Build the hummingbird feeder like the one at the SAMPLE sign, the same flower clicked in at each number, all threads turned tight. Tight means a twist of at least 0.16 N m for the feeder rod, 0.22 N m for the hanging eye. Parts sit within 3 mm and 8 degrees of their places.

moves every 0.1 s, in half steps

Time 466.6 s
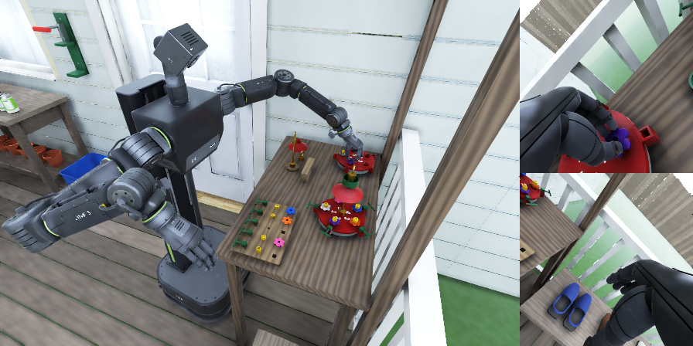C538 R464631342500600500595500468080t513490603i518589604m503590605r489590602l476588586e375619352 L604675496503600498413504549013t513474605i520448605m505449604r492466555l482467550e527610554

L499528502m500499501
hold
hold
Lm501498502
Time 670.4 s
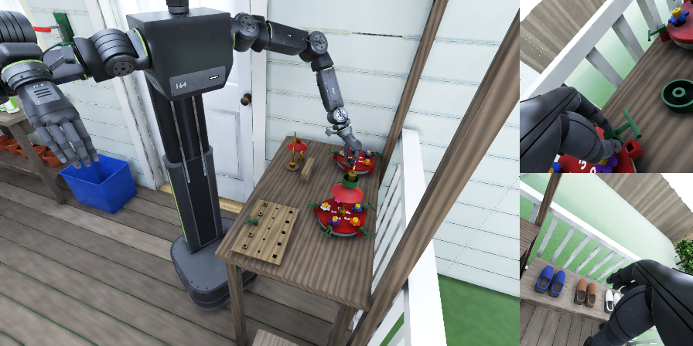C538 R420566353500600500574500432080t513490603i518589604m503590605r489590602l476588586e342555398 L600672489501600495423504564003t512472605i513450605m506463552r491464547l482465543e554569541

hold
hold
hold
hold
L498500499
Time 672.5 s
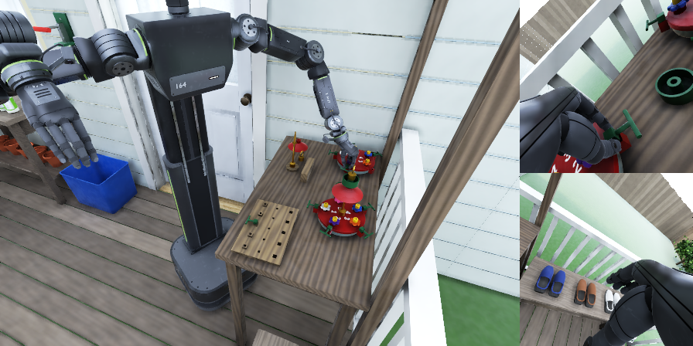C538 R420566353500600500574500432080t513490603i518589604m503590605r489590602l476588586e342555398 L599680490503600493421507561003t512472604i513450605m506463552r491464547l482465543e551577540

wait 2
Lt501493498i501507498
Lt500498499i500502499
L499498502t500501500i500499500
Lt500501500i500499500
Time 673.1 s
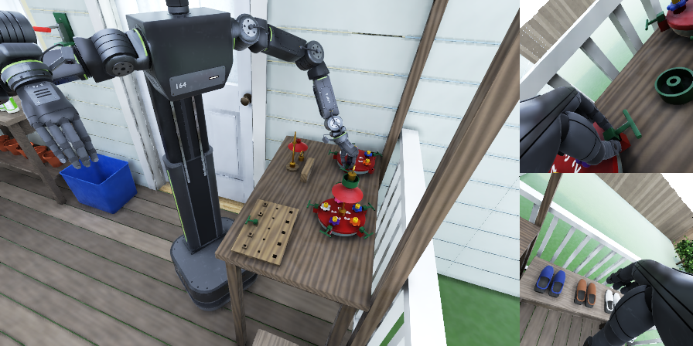C538 R420566353500600500574500432080t513490603i518589604m503590605r489590602l476588586e342555398 L599680490503600493421507561005t512473605i513448605m506463552r491464547l482465543e551577540

Lt500502500i500498500
L499498502t500502500i500498500
Lt500506500i499495500m500500502r500501501l500501501
Lt501507500i500494500r500502503l500500502
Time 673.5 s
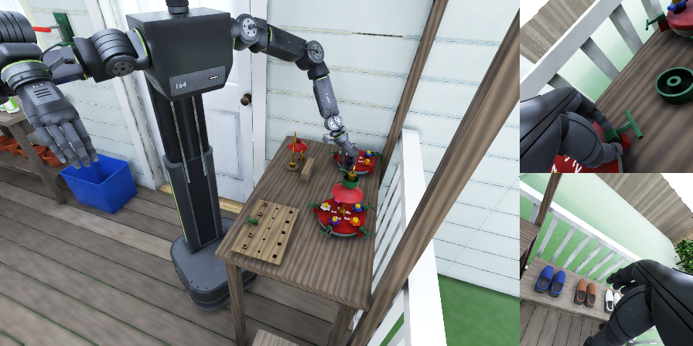C538 R420566353500600500574500432080t513490603i518589604m503590605r489590602l476588586e342555398 L599680490503600493421507561011t512477605i513444605m506463553r492465547l482465543e551577540

Lm500502506r500501505l500501503
Lm500501506l501502503
Lt500501500i500499500m500500506r500500502l501502504
Lm500499504r500500503
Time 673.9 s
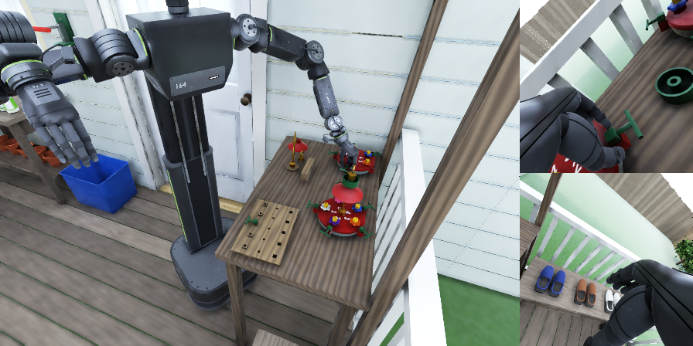C538 R420566353500600500574500432080t513490603i518589604m503590605r489590602l476588586e342555398 L599680490503600493421507561016t513481605i513441605m506464560r492466552l482467548e551577540

Ll500500502
hold
L497492501r500500502l500500501
L489468492500504500500
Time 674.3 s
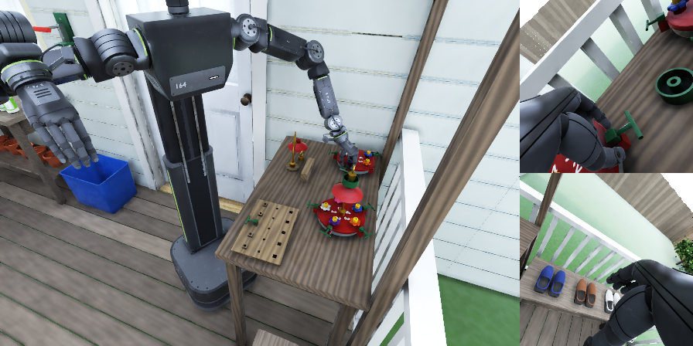C538 R420566353500600500574500432080t513490603i518589604m503590605r489590602l476588586e342555398 L598679490503600493421507561017t513481605i513440605m506463562r492466555l482467549e551577540

L474446482501510503500
L443454459503520508500e519448499
L412476436504532514500
L393494419505538516500
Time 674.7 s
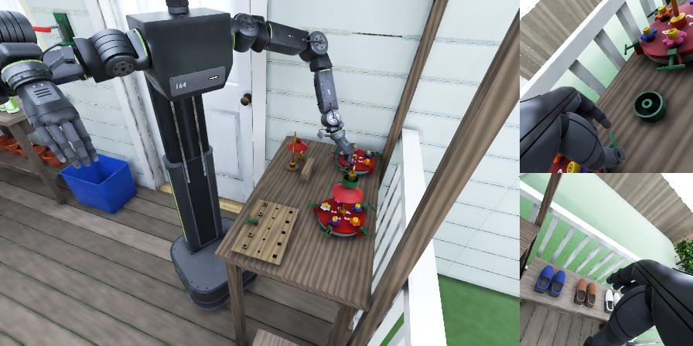C538 R420566353500600500574500432080t513490603i518589604m503590605r489590602l476588586e342555398 L587673481497600495430502571017t513481605i513440605m506463562r492466555l482467550e554569540

L387500414507542517500
L386502411506542514500
L385502413504542514500
L384504412501542512500
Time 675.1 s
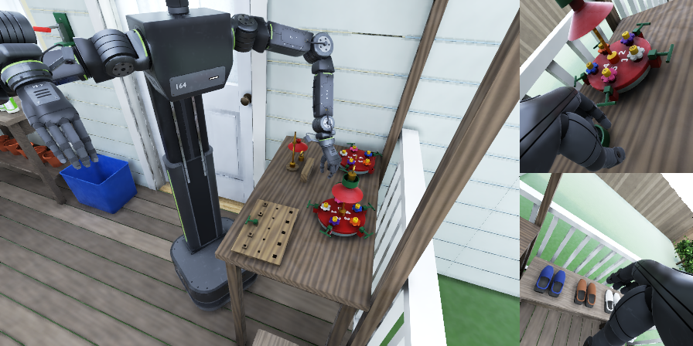C538 R420567353500600500574501432080t513490603i518589604m503590605r489590602l476588586e342555398 L567673465488599500451494587017t513481605i513440605m506463562r492466555l482467550e558568532

L383504414500540509500e516510422
L384504415498540508500
L384504415498540508500
L386506416498542508500
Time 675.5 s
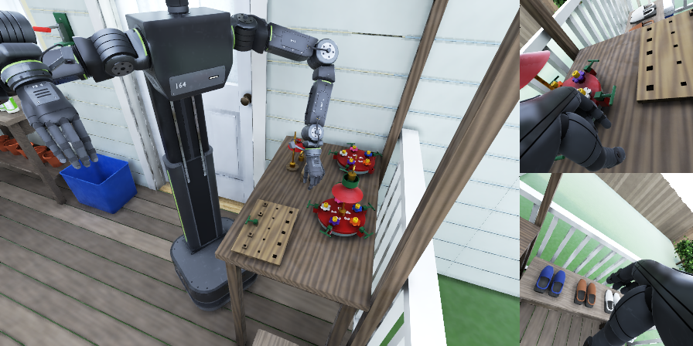C538 R420567353500600500574500432080t513490603i518589604m503590605r489590602l476588586e342555398 L546674450484599503474493596017t513481605i513440605m506463562r492466555l482467550e560571518

L385504413498542508500
L386504415498540508500
L386504416498540508500
L386506416494540508500
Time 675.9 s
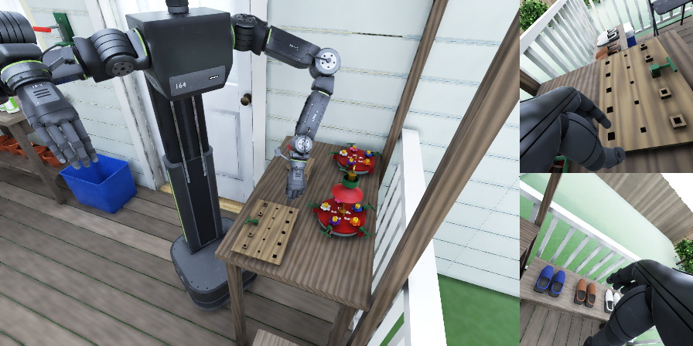C538 R420567353500600500574500432080t513490603i518589604m503590605r489590602l476588586e342555398 L525675434480598507500493600017t513481605i513440605m506463562r492466555l482467550e559574499

L386506416491540509500
L387506418489540508500
L391506420489538508500
L405506432489532508500
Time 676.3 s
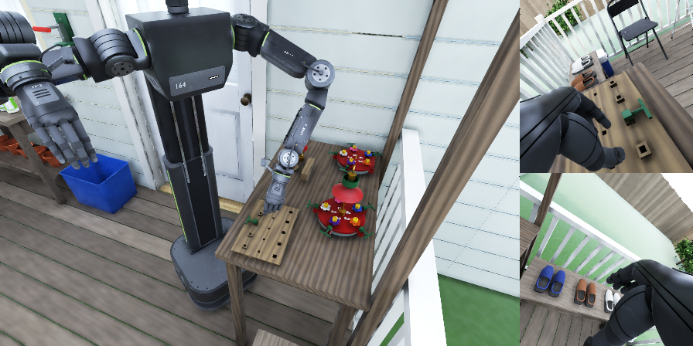C538 R420567353500600500574500432080t513490603i518589604m503590605r489590602l476588586e342555398 L505677419477597506525500597017t513481605i513440605m506463562r492466555l482467550e552579481

L426504448492526507500
L457500471495516506500
hold
hold
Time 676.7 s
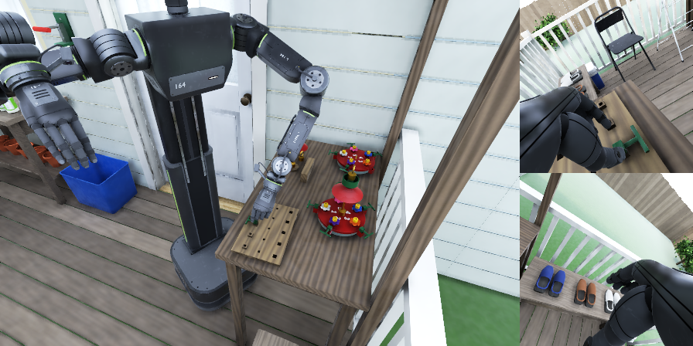C538 R420567353500600500574500432080t513490603i518589604m503590605r489590602l476588586e342555398 L497677413474596506534503594017t513481605i513440605m506463562r492466555l482467550e546581472

hold
hold
L499500502
hold
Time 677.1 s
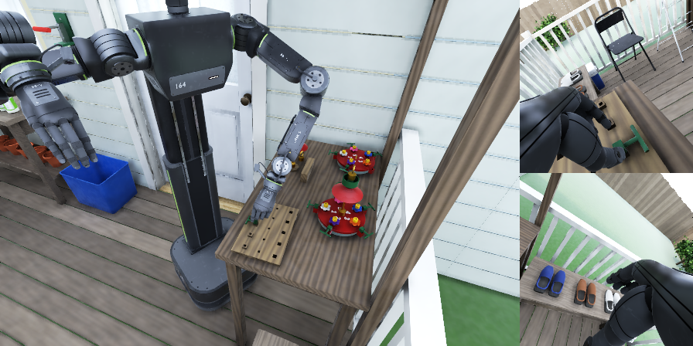C538 R420567353500600500574500432080t513490603i518589604m503590605r489590602l476588586e342555398 L497677413474596506534503594017t513481605i513440605m506463562r492466555l482467550e546581473

L499508502
L502522501
L504534502
L501538503
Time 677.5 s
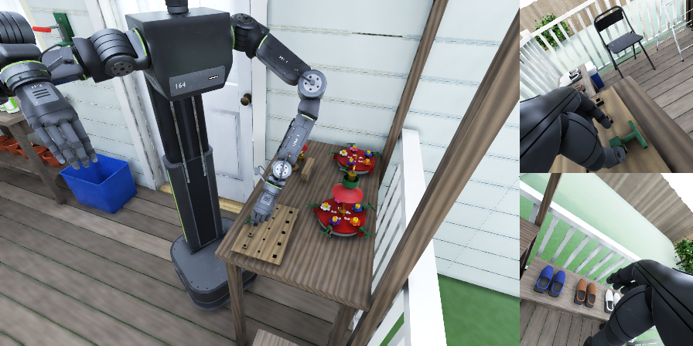C538 R420567353500600500574500432080t513490603i518589604m503590605r489590602l476588586e342555398 L497682413474596506534503594017t513481605i513440605m506463562r492466555l482467550e545584473

L501530503
hold
L501506503
hold
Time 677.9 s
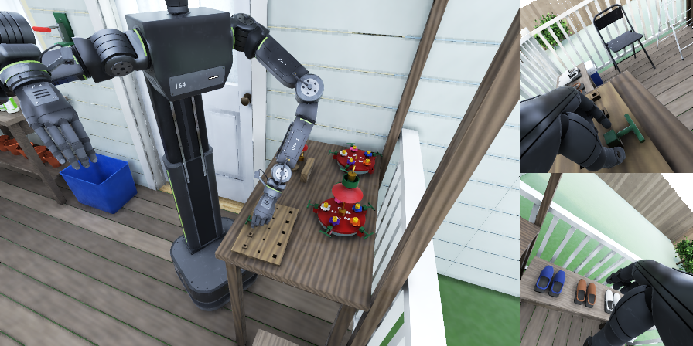C538 R420567353500600500574500432080t513490603i518589604m503590605r489590602l476588586e342555398 L497685413474596506534503594017t513481605i513440605m506463562r492466555l482467550e543587473

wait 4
L501498503
L503498504
hold
hold
hold
Lt500495500i500505500
hold
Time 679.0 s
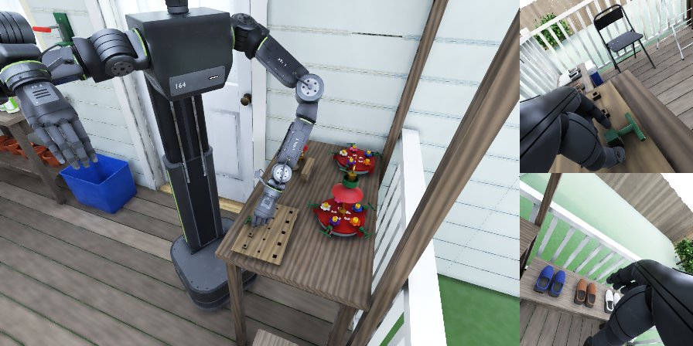C538 R420567353500600500574500432080t513490603i518589604m503590605r489590602l476588586e342555398 L498685413474596506534503594015t513480605i513441605m506463562r492466555l482467550e543587473

Lt500495500i500505500
Lt500496500i500505500
Lt500496500i500505500
Lt500496500i501505500
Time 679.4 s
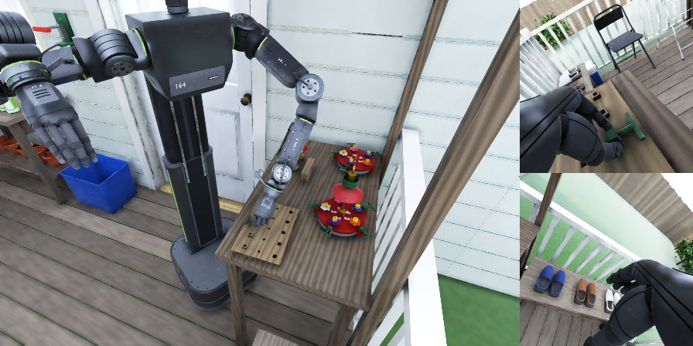C538 R420567353500600500574500432080t513490603i518589604m503590605r489590602l476588586e342555398 L498685413474596506534503594006t513474605i513448605m506463562r492466555l482467550e543587473

Li501505500
Lt500496499i500504499
Lt501491497i501508497m500500497r500500498l500499498
Ll501500498
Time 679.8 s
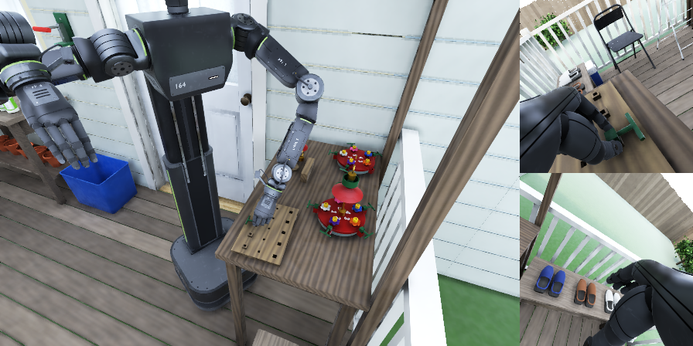C538 R420567353500600500574500432080t513490603i518589604m503590605r489590602l476588586e342555398 L498685413474596506534503594004t513473605i513450605m506463561r492466555l482467549e543587473

L498484504t501489497i502509497r500500497l501500498
L500458504m500500497l501500498
L518440514505490498500r500500498
L550442530514472496500i501510497m500500497r500500498l500500498e543426509
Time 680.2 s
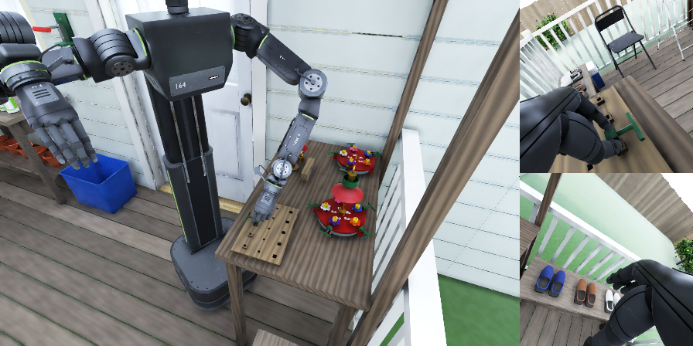C538 R420567353500600500574500432080t513490603i518589604m503590605r489590602l476588586e342555398 L498679414475597506532503595003t513472604i514450605m506463557r492466552l483467547e546582473

L583456548523454494500e544422516
L605472562531442496500m500500498r500500498l500500498
L616482568535436498500
L621486570537436503500t501491497m500500498r500500498
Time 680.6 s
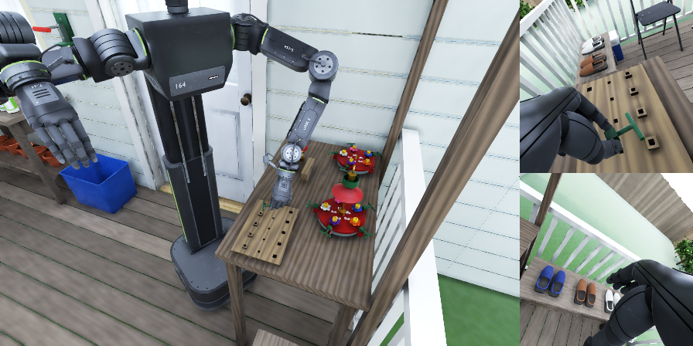C538 R420567353500600500574500432080t513490603i518589604m503590605r489590602l476588586e342555398 L515673423474596514500486599003t513472605i513450606m506463555r492466550l482467544e554569478

L623486571533434506500
L623486571529434506500e527456548
L622486573520434506500t501490497m500499499r500499499l500499499e531476584
L621488575512434504500e529498612
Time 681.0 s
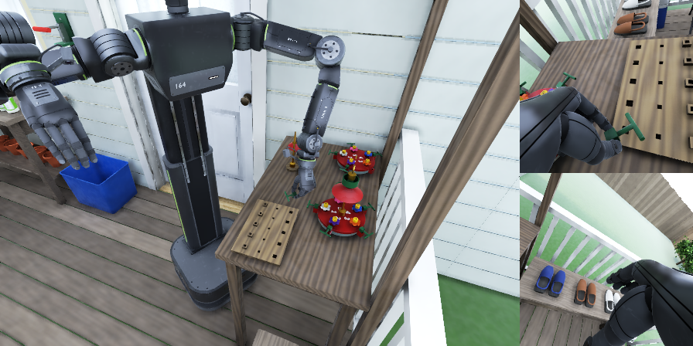C538 R420567353500600500574500432080t513490603i518589604m503590605r489590602l476588586e342555398 L537670435463591517462469587003t513473604i513451606m506463553r492466548l482467544e559561488

L621490579505434503500e522512631
L619490578502434501500e510520636
L620490577500434500500e498526630
L620494577500434500500r500499499l500499500e491520608
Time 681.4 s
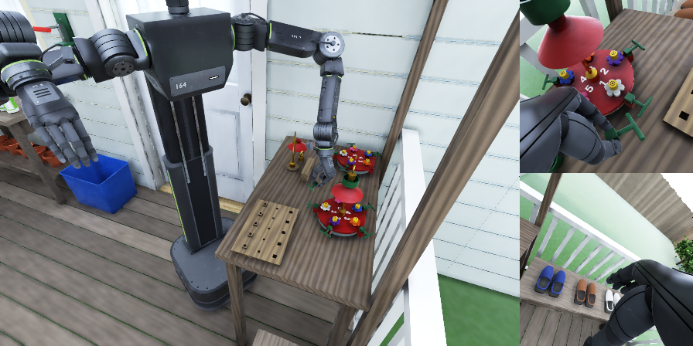C538 R420566353500600500574500432080t513490603i518589604m503590605r489590602l476588586e342555398 L558668448458591502431466564004t513472604i513451606m506462553r492465548l482466543e562564511

L621496579498434499500e490508579
L620496577498434499500
L618496576497434496500
L617496575498434495500
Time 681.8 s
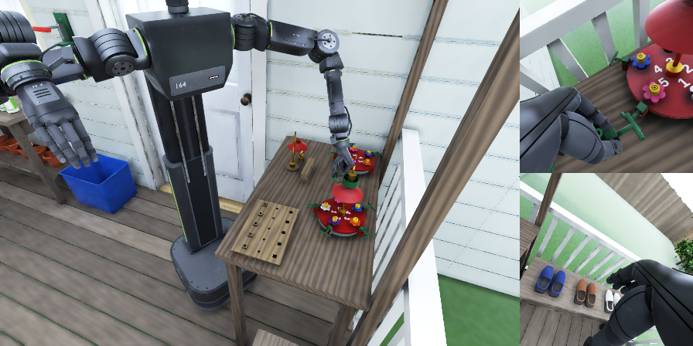C538 R420566353500600500574500432080t513490603i518589604m503590605r489590602l476588586e342555398 L580668461460590484411466531004t513472604i513451606m506462553r492465547l482465543e560565523

L614496576498434486500
L613496573499434477500
L611496572499434468500
L610498569503434463500e495520497
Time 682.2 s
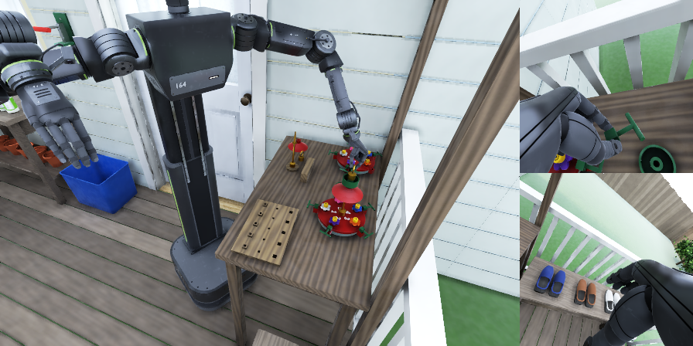C538 R420566353500600500574500432080t513490603i518589604m503590605r489590602l476588586e342555398 L602667474480594471403477492004t513472604i513451606m506462553r492465547l482465543e559567529

L609498568506434463500e500524479
L607498563510436464500
L588508551511446470500
L561524534509462478500
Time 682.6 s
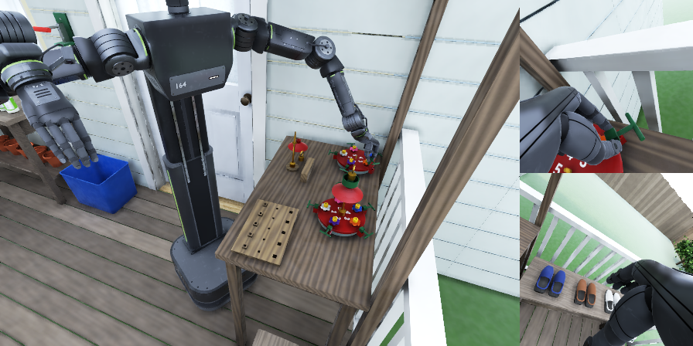C538 R420567353500600500574500432080t513490603i518589604m503590605r489590602l476588586e342555398 L622668486511596474411497455004t513472604i513451606m506462553r492465547l482465543e559571524

L531530518507480488500
hold
L500506500502498496500
hold
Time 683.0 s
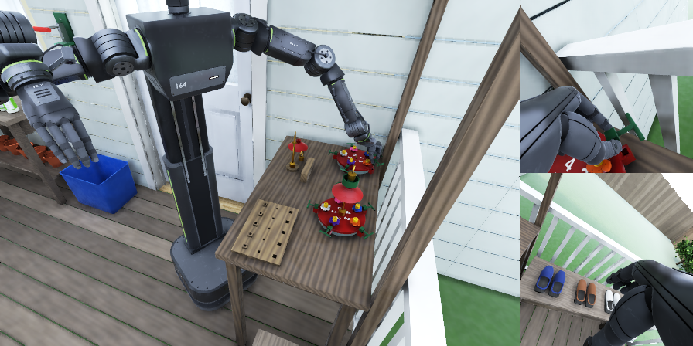C538 R420567353500600500574500432080t513490603i518589604m503590605r489590602l476588586e342555398 L627671489518596478415503447004t513472604i513451606m506462553r492465547l482465543e558576519

hold
L498500499
L498508499498498499500
L497522496497496496500
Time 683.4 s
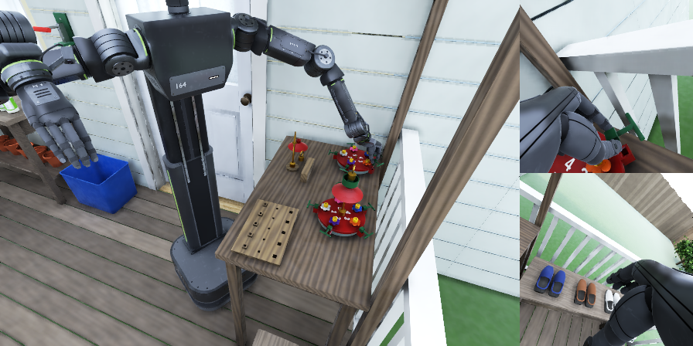C538 R420566353500600500574500432080t513490603i518589604m503590605r489590602l476588586e342555398 L626672489519596478416504446004t513472604i513451606m506462553r492465547l482465543e558577518

L496530495498494495500
L496528498
L496518500
L497508501
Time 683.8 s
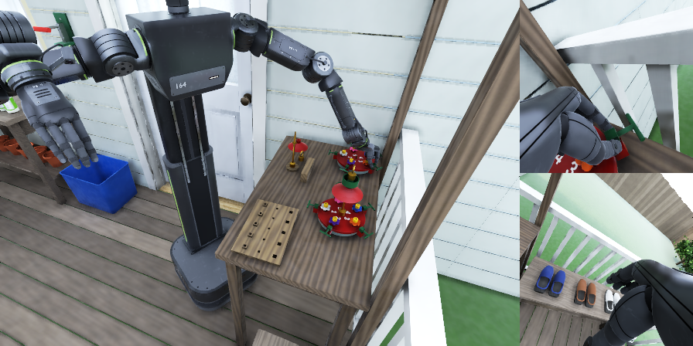C538 R420567353500600500574500432080t513490603i518589604m503590605r489590602l476588586e342555398 L626677488521595478417505444004t513472604i513451606m506462553r492465547l482465543e556582515

hold
hold
hold
hold
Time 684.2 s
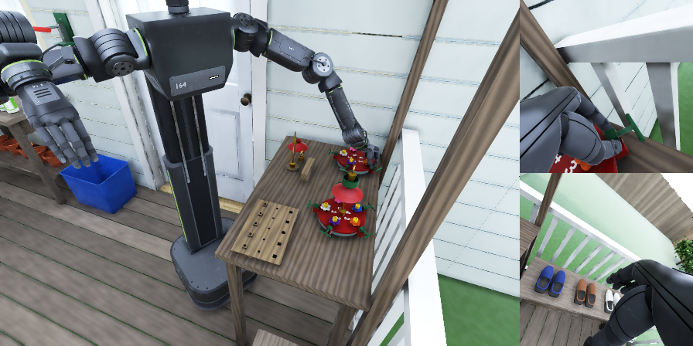C538 R420566353500600500574500432080t513490603i518589604m503590605r489590602l476588586e342555398 L626677488521595478417505444004t513472604i513451606m506462553r492465547l482465543e556582515

hold
L498498499
hold
hold
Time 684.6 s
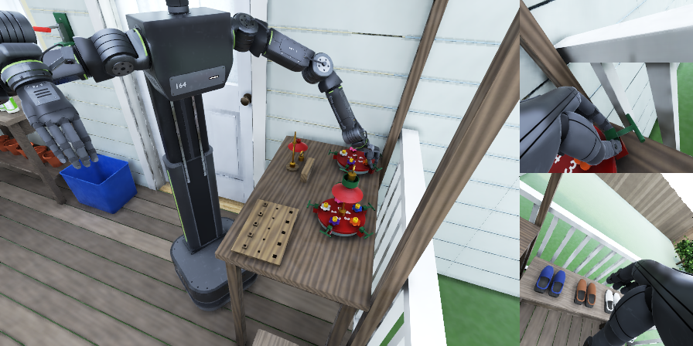C538 R420566353500600500574500432080t513490603i518589604m503590605r489590602l476588586e342555398 L626677488521595478417505444004t513472604i513451606m506462553r492465547l482465543e556582514

L497498501
hold
hold
L497512501
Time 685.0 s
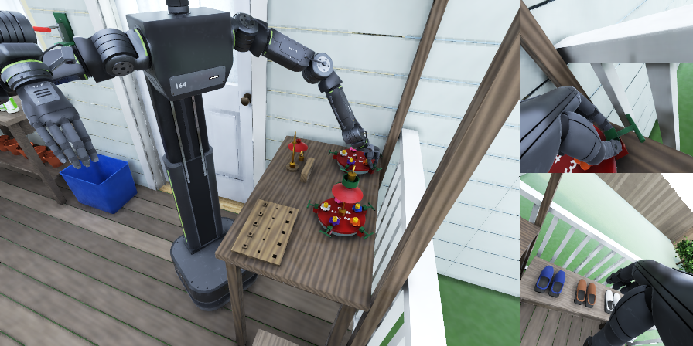C538 R420566353500600500574500432080t513490603i518589604m503590605r489590602l476588586e342555398 L626677488521595478417505444004t513472604i513451606m506462553r492465547l482465543e556582515

L497522501
L497520501
Lt502491498r499499500
hold
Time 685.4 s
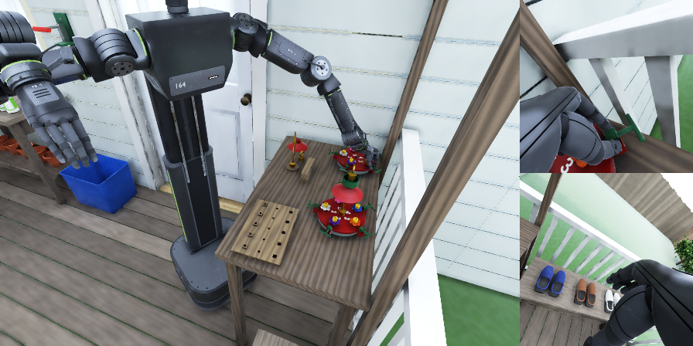C538 R420567353500600500574500432080t513490603i518589604m503590605r489590602l476588586e342555398 L626680488521595478417506444004t513472605i513450606m506462553r491464547l482465543e555584513

hold
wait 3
Lt501496499i501505499
Lt500501500i500499500
L498504499
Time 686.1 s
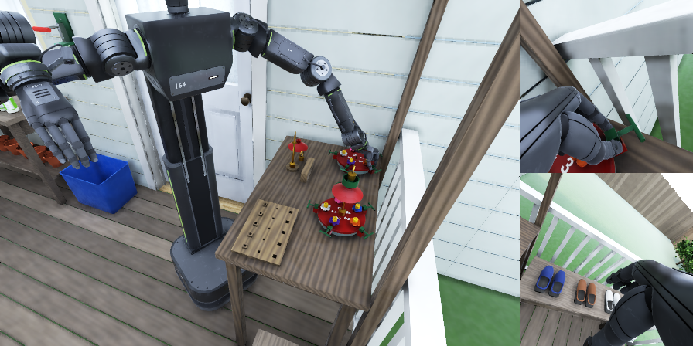C538 R420567353500600500574500432080t513490603i518589604m503590605r489590602l476588586e342555398 L626680488521595478417506444006t513474605i513449606m506462553r491464547l482465543e555584512

Lt500502500i500499500
Lt500502500i499498500
Lt500503500i499497500
Lt500508500i499491500m500500503r500500503l500500502
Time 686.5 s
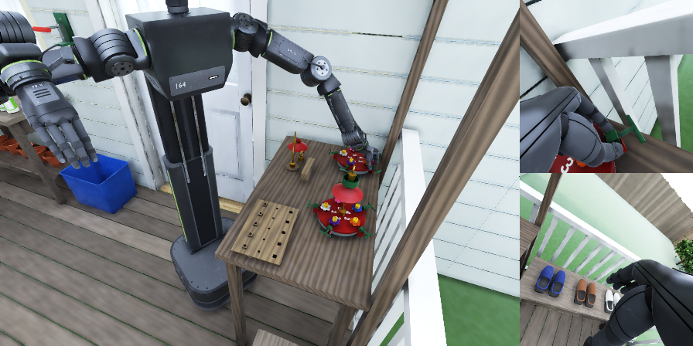C538 R420567353500600500574500432080t513490603i518589604m503590605r489590602l476588586e342555398 L626680488521595478417506444010t513477605i513446606m506462553r491464547l482465543e555584512

Lt500512500i500487500m500501505r500502506l500502504
Lt500511499i500487499m500501503r501504507l500501503
Li500492499m499501506r501502508l501501504
Lt500503500r500500507l501501503
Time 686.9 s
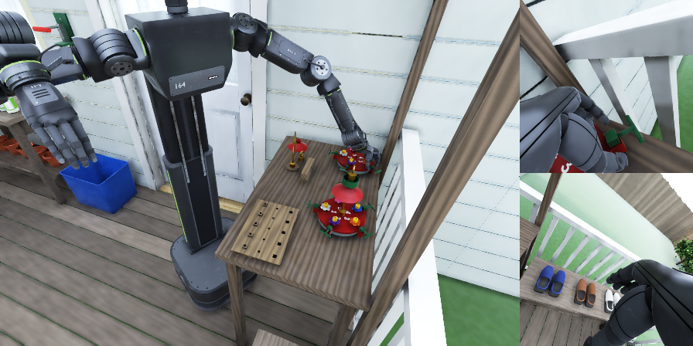C538 R419567353500600500574500432080t513490603i518589604m503590605r489590602l476588586e342555398 L626679488521595478417506444028t513488604i512433605m505463560r492467554l482467548e555584512

Li500499500r500500506
Lr500499506l500500501
Lm500500501r500499505l500500501
hold
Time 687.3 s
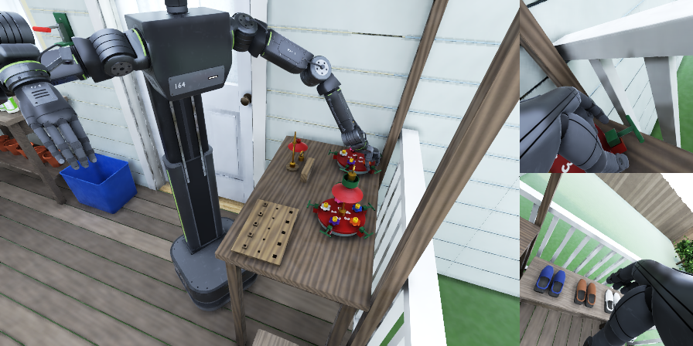C538 R419567353500600500574500432080t513490603i518589604m503590605r489590602l476588586e342555398 L626679488521595479417506444029t512489605i512432605m505463562r492467557l482467550e555584512

hold
L499498502
L499484502r500499502
L501472503
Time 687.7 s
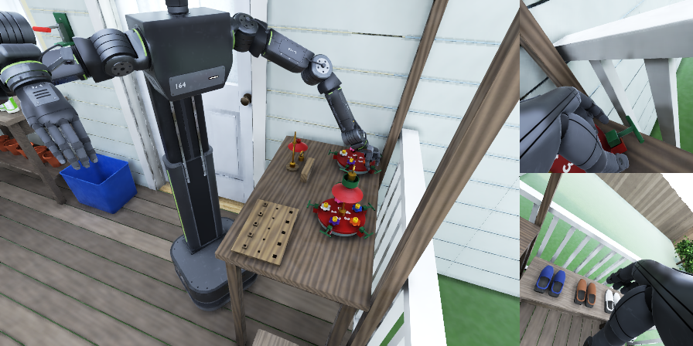C538 R420567353500600500574501432080t513490603i518589604m503590605r489590602l476588586e342555398 L626678488521595478417506444029t513489605i512432605m505463562r492466559l482467550e555583514

L501464503r500500498e514466521
L498470504r500500497
Lr500500497
L497494501
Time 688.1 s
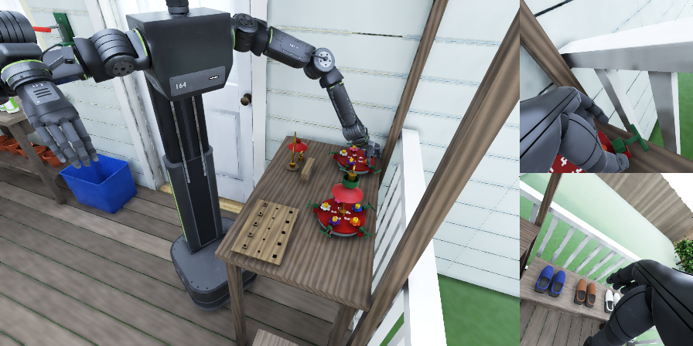C538 R420566353500600500574500432080t513490603i518589604m503590605r489590602l476588586e342555398 L626673488521595478417506444029t513489605i512432605m505463562r492466556l482467550e557578517

hold
hold
hold
Lt500501500i500499501m500500501
